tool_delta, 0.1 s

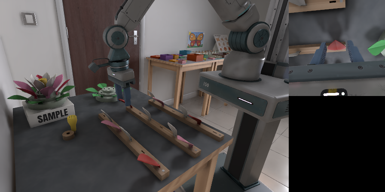R -71 243 567, 9 99 7, -60 0 80, 47. Base. Camera 1080, 1 37 93, 100 -2 0

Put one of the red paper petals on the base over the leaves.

R500500502 B500500500
